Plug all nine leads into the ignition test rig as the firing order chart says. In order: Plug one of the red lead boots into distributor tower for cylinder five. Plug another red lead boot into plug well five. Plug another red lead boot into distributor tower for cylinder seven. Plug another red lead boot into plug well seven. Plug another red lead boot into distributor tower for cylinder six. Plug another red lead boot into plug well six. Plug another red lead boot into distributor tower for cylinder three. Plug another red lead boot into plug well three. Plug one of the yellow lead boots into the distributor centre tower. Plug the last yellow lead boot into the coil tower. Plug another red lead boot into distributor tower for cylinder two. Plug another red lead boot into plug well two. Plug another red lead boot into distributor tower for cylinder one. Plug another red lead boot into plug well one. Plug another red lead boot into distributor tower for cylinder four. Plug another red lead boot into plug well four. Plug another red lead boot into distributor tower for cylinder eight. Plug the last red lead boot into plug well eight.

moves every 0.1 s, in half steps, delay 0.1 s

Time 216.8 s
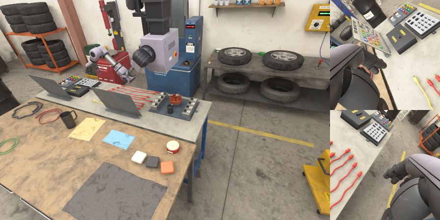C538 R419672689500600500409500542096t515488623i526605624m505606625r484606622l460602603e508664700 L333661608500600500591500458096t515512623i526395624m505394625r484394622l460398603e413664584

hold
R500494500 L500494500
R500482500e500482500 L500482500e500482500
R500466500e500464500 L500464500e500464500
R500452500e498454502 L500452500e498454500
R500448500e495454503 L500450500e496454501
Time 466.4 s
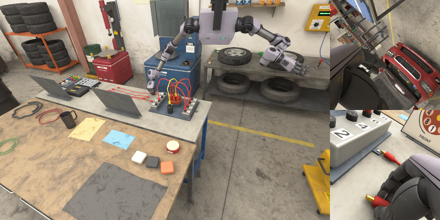C538 R454750649517598489468495405012t515532624i521558625m505558625r488540558l473538554e503647693 L726644529598518500506470595096t515512623i526395624m505394625r484394622l460398603e733628611

R506450503495492505500t503524491i499487495m500488494r500501498l500501498
R526454504490482513500t503522492i499488495m500489495r500501499
R544472505487476518500t503523491i499487495m500488494r500501499l500501499
R548488505487472520500t503526490i499485495m500486494r500502499l500501499
R548496505485472520500t502525491i499486495m500487494l500501499
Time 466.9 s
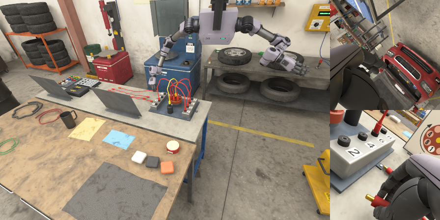C538 R461741649507598483485485402012t516532624i521559625m505558625r488542556l472539551e503636704 L726644529598518500506470595096t515512623i526395624m505394625r484394622l460398603e733628611

R546496505485472522500t502522492i499487495m500489495
R543496507485472522500i499488495
R542496506485474522500
R542494504485474522500
R540492502484474524500
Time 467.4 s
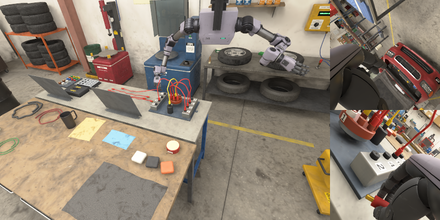C538 R471740650493595470513471405012t516531624i521559625m505558625r488543555l472540551e509636709 L726644529598518500506470595096t515512623i526395624m505394625r484394622l460398603e733628611

R535488499482474524500
R531484499482476524500
R527482494484476524500
R526482490484476524500
R526482486482476526500
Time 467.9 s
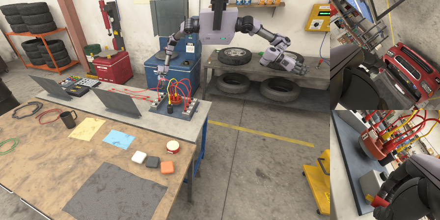C538 R479735648481586453541464416012t516531624i521559625m505558625r488543555l472540551e512635712 L726644529598518500506470595096t515512623i526395624m505394625r484394622l460398603e733628611

R527484484482476526500
R527484482482476526500
R526484478482478524500
R528484476482478524500
R528486476482478524500
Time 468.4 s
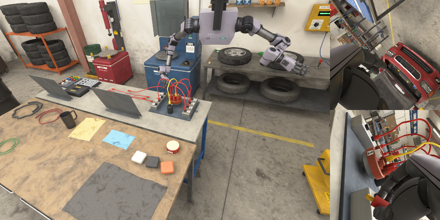C538 R486730642474572436565464433012t516531624i521559625m505558625r488543555l472540551e515636713 L726644529598518500506470595096t515512623i526395624m505394625r484394622l460398603e733628611

R528486476482478526500
R528486476482478526500
R530484474482476526500
R530484474482476526500
R530484474482478526500
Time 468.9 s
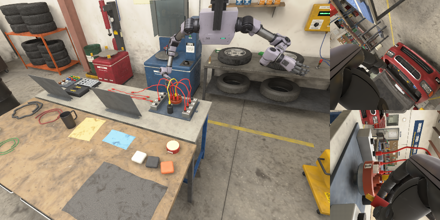C538 R493726635474554420584472454012t516531624i521559625m505558625r488543555l472540551e517638712 L726644529598518500506470595096t515512623i526395624m505394625r484394622l460398603e733628611

R530484476482478524500
R532482477482478524500
R532480477482476526500
R532480475482476526500
R531482472482478524500
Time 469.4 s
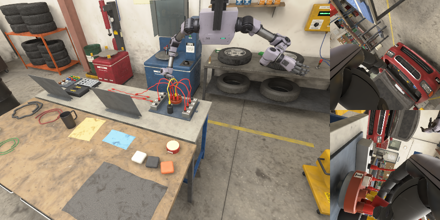C538 R502720628481535408596487475012t517531624i521559625m505558625r488543555l472540551e518640711 L726644529598518500506470595096t515512623i526395624m505394625r484394622l460398603e733628611

R531482468480478523500
R528486464482478524500
R517496444487484518500
R505506426493490509500t501523492i499486495m500489495
R500512431t500522492i499487495
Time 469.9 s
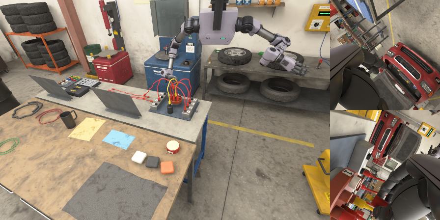C538 R508718615491520402600502491012t517531624i521559625m505557625r488543555l472540551e518646706 L726644529598518500506470595096t515512623i526395624m505394625r484394622l460398603e733628611

R498514449t500523492i499486495
R498510475t501526490i499485494m500488493
Rt502529488i499483493m500486492
Rt502528489i499485494m500487493
R500500502t501522492i499488495m500490495
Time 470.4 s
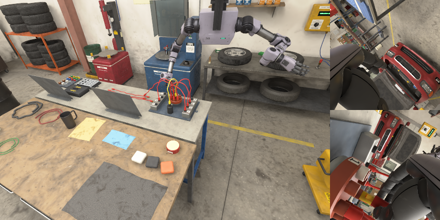C538 R508720609492520402600502492012t516531624i521558625m505557625r488543555l472540551e519650701 L726644529598518500506470595096t515512623i526395624m505394625r484394622l460398603e733628611

hold
hold
hold
R498500500500500502500
hold
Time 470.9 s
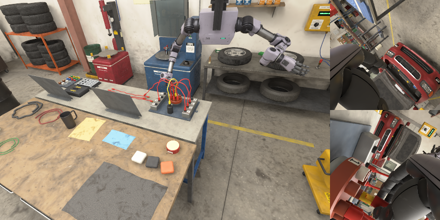C538 R508720609492520402600502492012t516531624i521558625m505557625r488543555l472540551e519650701 L726644529598518500506470595096t515512623i526395624m505394625r484394622l460398603e733628611

hold
Rt501524491i499487495
Rt501522492i499488495
hold
hold
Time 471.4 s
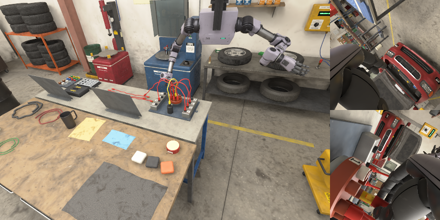C538 R507720609492520402600502492012t516531624i521558625m505557625r488543555l472540551e519650702 L726644529598518500506470595096t515512623i526395624m505394625r484394622l460398603e733628611

hold
hold
R504506503503500507500
R506512503506500513500
R504514503506500511500
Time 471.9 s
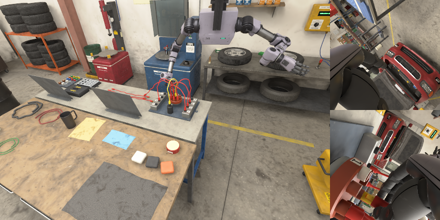C538 R508721609491521403599507492012t516531624i521558625m505557625r488543555l472540551e519650702 L726644529598518500506470595096t515512623i526395624m505394625r484394622l460398603e733628611

R502514502
R500516500
R500516500
R500510500t501524491i499487495
Rt502527490i499486495m500488494
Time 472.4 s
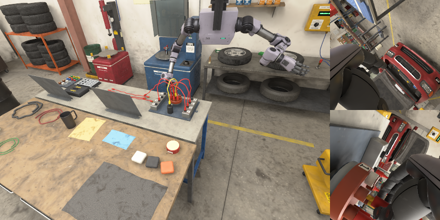C538 R508724609490522403599509492012t515531624i521558625m505557625r488543555l472540551e520651701 L726644529598518500506470595096t515512623i526395624m505394625r484394622l460398603e733628611

Rt501524491i499488496m500490495
Rt502527490i499486495m500488494
Rt503530488i499484494m500487493
Rt503532487i499484493m500486493
R500502500
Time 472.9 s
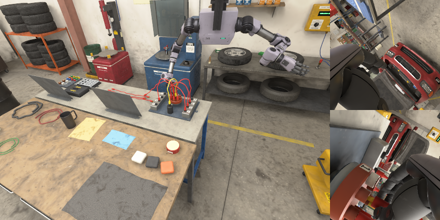C538 R508725609490522403599509492012t515531624i521558625m505557625r488543555l472540551e520651701 L726644529598518500506470595096t515512623i526395624m505394625r484394622l460398603e733628611

R498506500
R496510499
R496514501
R495514503
R495514503
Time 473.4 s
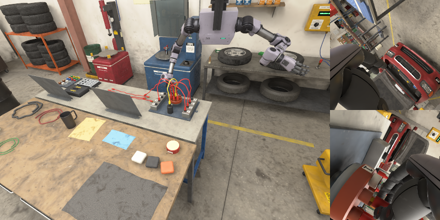C538 R508726609491522403599509492011t514531624i521558625m505557625r488543555l472540551e521653699 L726644529598518500506470595096t515512623i526395624m505394625r484394622l460398603e733628611

R493516503
R493516503
R493514503t505531487i499483493m500485492
R493510505
hold
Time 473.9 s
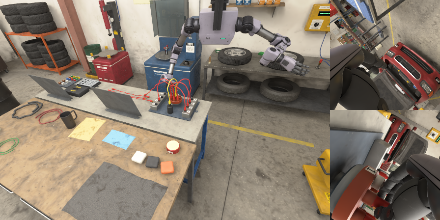C538 R508727609491521403599508493011t514532624i521559625m505558625r488543555l472540551e521654698 L726644529598518500506470595096t515512623i526395624m505394625r484394622l460398603e733628612

R498502502
R500496498
R500496498
Rt503532486i499484494m500486493
Rt501524491i499488496m500490495
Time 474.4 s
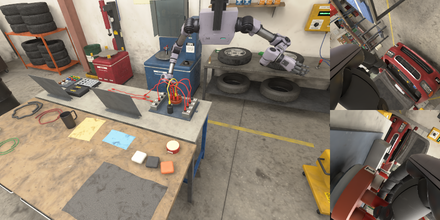C538 R508727609490523403599509492012t516531624i521559625m505558625r488543555l472540551e521653699 L726644529598518500506470595096t515512623i526395624m505394625r484394622l460398603e733628611

R500498500t501523492
Rt500516495i499492497m500493497
Rt500505499i500497499m500498499
Rt500500499i500501500m500501500
Rt500500499
Ri500501500
Rt499500500m500501500
Rt500497500i500503500m500503500
Rt499496500i501506499m500507499r500498503l500499503
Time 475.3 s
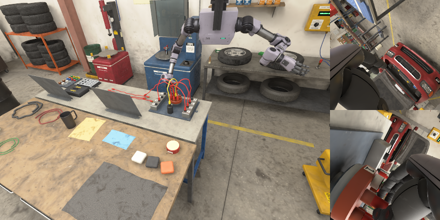C538 R508727609490522403599509492018t516528624i522562626m505560625r488543555l472540551e521653699 L726644529598518500506470595096t515512623i526395624m505394625r484394622l460398603e733628611

Rt499497500i500505500m500505500r500497506l500499504
Rt499501500r500497507l500499504
R501498504r500499506l500499505
R501490520i500499500r500500504l500499504
R502482543r500500503l500499503
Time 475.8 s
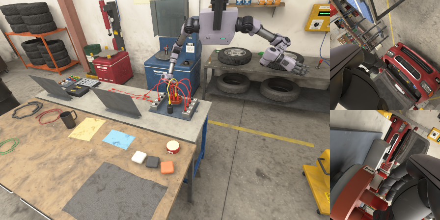C538 R508726610490522403599509492024t515527624i522566626m505565625r489540564l473538558e520652701 L726644529598518500506470595096t515512623i526395624m505394625r484394622l460398603e733628611

R500480569502496500500
R497482585506492501500l500500501
R484488580511484506500
R471494572517474509500
R462496561519470511500
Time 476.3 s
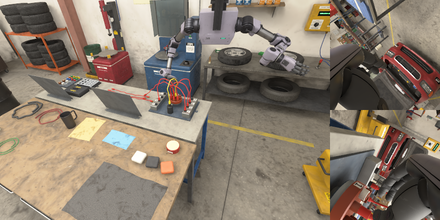C538 R506722630500530405599513504023t515528624i522566626m505565625r489540566l473538559e512639709 L726644529598518500506470595096t515512623i526395624m505394625r484394622l460398603e733628611

R461498557521468511500
R462498551521468511500
R462498547521470511500
R460496547521470511500
R462496549521468509500
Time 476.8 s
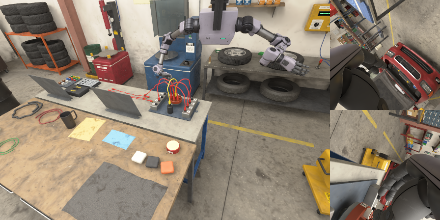C538 R497722644522548415592519534023t515528624i522566626m505565625r489540566l473538559e497627706 L726644529598518500506470595096t515512623i526395624m505394625r484394622l460398603e733628611

R462496547521468509500
R463496545521470511500
R461496545521470511500
R463496543521470509500
R463494543521468509500
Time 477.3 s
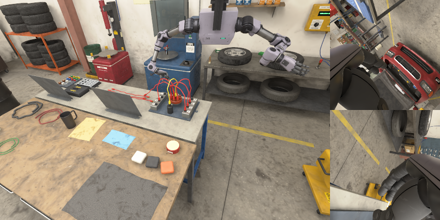C538 R487722657538565434577518561023t515528624i522566625m505565625r489540566l473538559e487620700 L726644529598518500506470595096t515512623i526395624m505394625r484394622l460398603e733628611

R463494543521468511500
R463494541521470511500
R468496538519472509500
R473496530515478506500
R481498521511484506500
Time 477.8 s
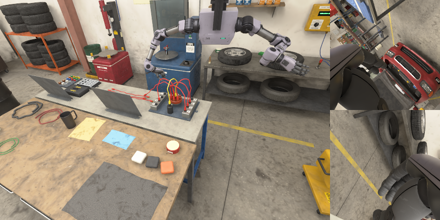C538 R479721668546577457557512581023t515528624i522566625m505565625r489540566l473538559e480615694 L726644529598518500506470595096t515512623i526395624m505394625r484394622l460398603e733628611

R490498511
hold
hold
hold
R500500500500498500500
B501499500
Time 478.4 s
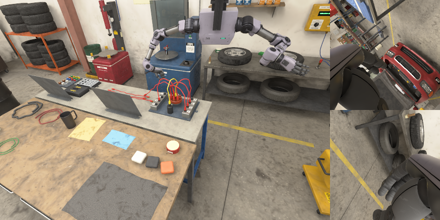C538 R478721670547579460554510584023t515528624i522566625m505565625r489540566l473538559e480614693 L726644529598518500506470595096t515512623i526395624m505394625r484394622l460398603e733628611

R500500500500500500500 B506493500
B515484500
B525473500
B533464500
B540457500
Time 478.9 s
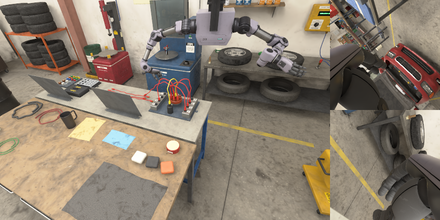C538 R466721664547579460554510584023t515528624i522566625m505565625r489540566l473538559e468614687 L715644523598518499506470595096t515512623i526395624m505394625r484394622l460398603e721628605

B543455501
B542455501
B539459500
B533465500
B526472500
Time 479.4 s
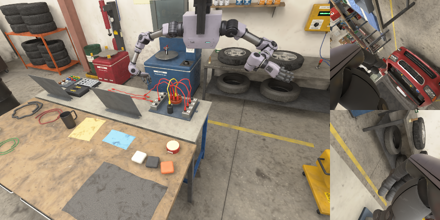C538 R438721649547579460554510584023t515528624i522566625m505565625r489540566l473538559e441614672 L687644509598518500506470595096t515512623i526395624m505394625r484394622l460398603e694628591

B516482500
hold
hold
hold
hold
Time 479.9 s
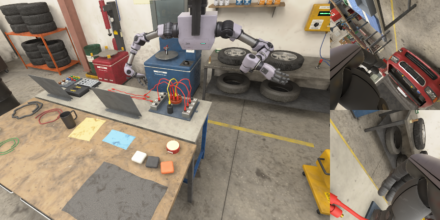C538 R434721646547579461554510584023t515528624i522566625m505565625r489540566l473538559e435614670 L682644506598518500506470595096t515512623i526395624m505394625r484394622l460398603e689628588

hold
hold
Ri500501500m500501500
R498504498504494503500t500497500i500504500m500504500
R499508494507486505500
R500512490511478506500
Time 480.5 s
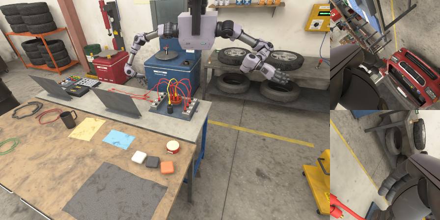C538 R433721646547580463551509586027t515526624i522568626m505568625r489540566l473538559e435615669 L682644506598518500506470595096t515512623i526395624m505394625r484394622l460398603e689628588

R500514490513474508500
R500516488515472510500
R500516488515470510500
R500514488515472510500
R500512490513476510500
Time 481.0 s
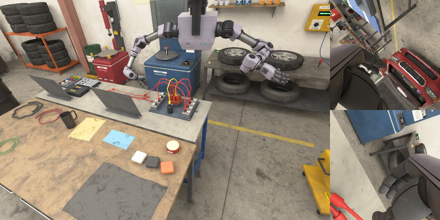C538 R433725644547587485528502596030t515525624i522569626m505569625r489540566l473538559e437623666 L682644506598518500506470595096t515512623i526395624m505394625r484394622l460398603e689628588

R501510492511480508500
R501506494507486505500
R501504496504492503500
hold
R500500500
